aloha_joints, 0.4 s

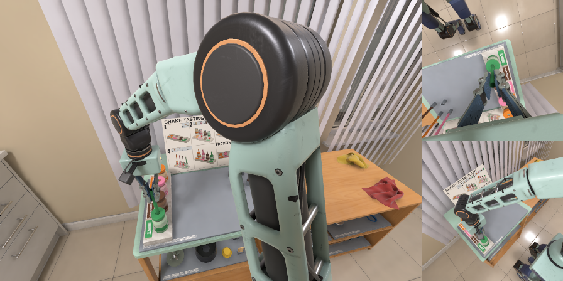R joints -18 17 19 105 -6 59 39, 405 247 224, 0 0 -100, 1 100 0, 10. Torso joints 385. Base. Camera 7 120 699, 81 -14 -57, -17 -99 0
[-0.307, 0.292, 0.325, 1.835, -0.104, 1.033, 0.679, 0.07, 0.385, 0.000, 0.000, 0.000]

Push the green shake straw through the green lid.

[-0.323, 0.368, 0.308, 1.909, -0.139, 0.884, 0.706, 0.00, 0.385, 0.000, 0.000, 0.000]
